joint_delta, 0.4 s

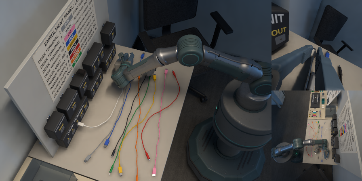R joints -28 58 72 111 -82 123, 709 100 44, 31 -88 -36, -92 -38 12, 14. Torso joints 23. Base. Camera 117 1003 1254, 30 -48 -82, -86 -52 -1

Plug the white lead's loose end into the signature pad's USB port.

R436412582464570456486 B500500500
